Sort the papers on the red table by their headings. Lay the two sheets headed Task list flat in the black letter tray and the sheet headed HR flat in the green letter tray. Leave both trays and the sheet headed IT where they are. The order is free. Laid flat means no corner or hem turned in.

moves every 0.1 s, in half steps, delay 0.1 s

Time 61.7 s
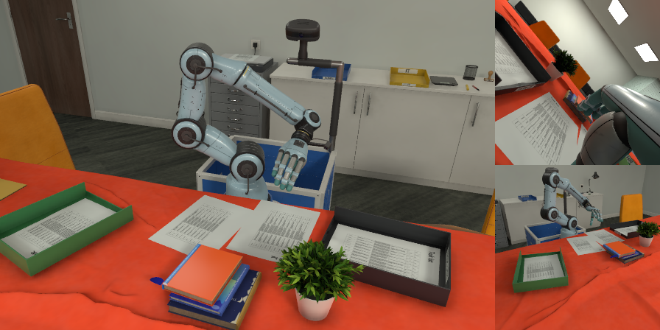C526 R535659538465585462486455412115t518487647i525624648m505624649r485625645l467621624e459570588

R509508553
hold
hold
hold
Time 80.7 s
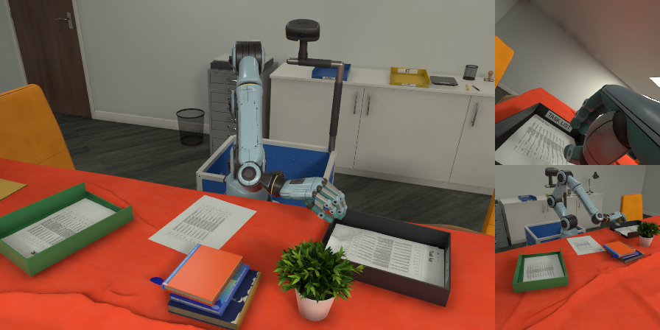C526 R561654492566569471564428473030t518532648i525579649m505579649r485580645l467582630e501568597

R466416515t500495500i500504500m500504500r500504500l500505500
R467410513t500498500i500502500m500502500r500502500l500502500
R468406515t500495500i500505500m500505500r500505500l500505500
R468410515t500498500i500502500m500502500r500502500l500502500
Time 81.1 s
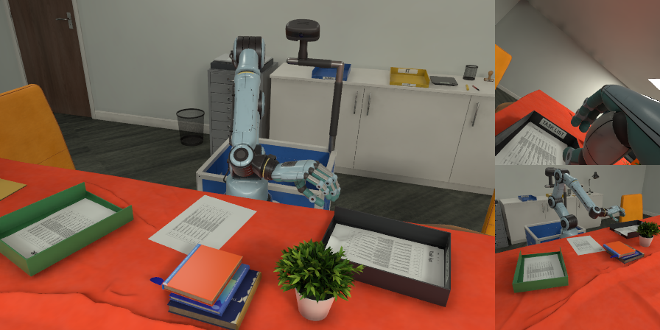C526 R556642494566569471564428473037t518529648i525583649m505583649r485583645l467586630e502566605

R474420512t500495500i500504500m500504500r500505500l500504500
R479438508t500493500i500506500m500506500r500507500l500506500
R488462505t500491500i500509500m500509500r500510500l500509500
Rt500490500i500511500m500511500r500510500l501507500
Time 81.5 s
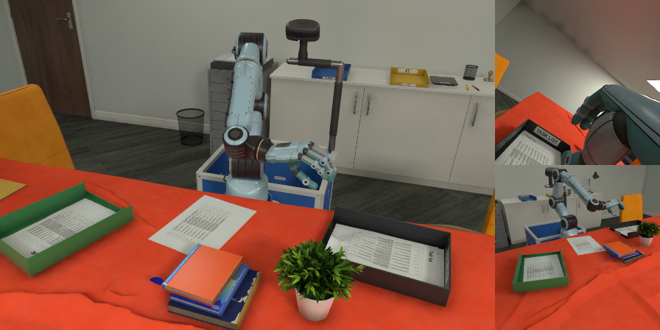C526 R552629496566570471564428473050t518522648i525589649m505589649r485591645l467592630e504564613

Rt500489500i500511500m500511500r500510500l500509500
Rt500489500i500511500m500511500r500510500l500508500
Rt500489500i500510500m500511500r500511500l500508499
Rt500489500i500510500m500510500r500511500l501507498
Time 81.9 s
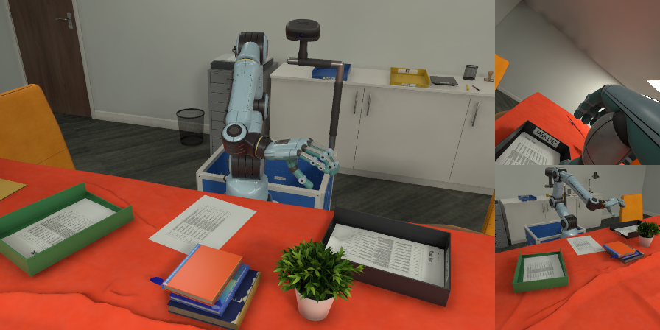C526 R551628496566570472564428473078t518508648i525604649m504604649r485604645l467604630e505564614

Rt500489500i500510500m500510500r500511500l500509497
Rt500489500i499511500m500510500r500510500l499511496
Rt500489499i499507501m500511500r500510500l499511495
Rt501492499i500505500m500509500r500509500l499508496
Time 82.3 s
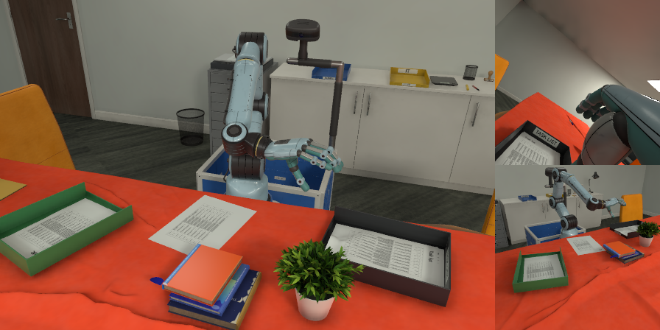C526 R551628496566570472564428473110t517492648i525620649m504619649r485620645l467618625e505564614

Ri500505499
hold
hold
hold
